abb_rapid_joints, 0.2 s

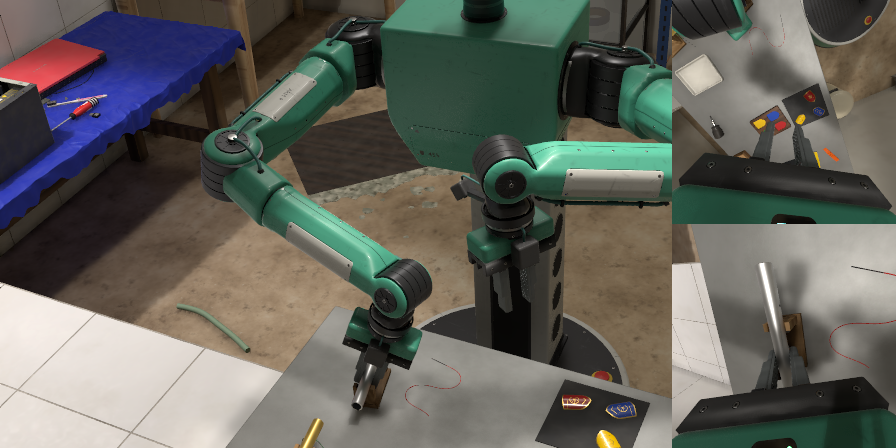R joints 90 8 -103 84 -97 95 -113, 592 -9 35, 6 -34 -94, -16 93 -34, 17. L joints 104 45 -87 102 -81 104 -70, 575 236 261, 2 8 -100, -79 61 4, 27. Torso joints 565. Camera 1620 599 1210, -69 -42 -59, -45 89 -11
T_ROB_R: MoveAbsJ [89.6,7.9,-103.2,84.0,-97.2,95.0,-113.2], vmax, fine, tool0;
T_ROB_R: g_MoveTo 17.1;
T_ROB_L: MoveAbsJ [103.9,44.7,-86.6,101.7,-81.2,104.2,-70.0], vmax, fine, tool0;
T_ROB_L: g_MoveTo 27.2;
Set_torso [564.8];

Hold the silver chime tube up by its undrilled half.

T_ROB_R: MoveAbsJ [90.2,8.1,-102.8,84.4,-96.8,95.4,-113.2], vmax, fine, tool0;
T_ROB_R: g_MoveTo 0.0;
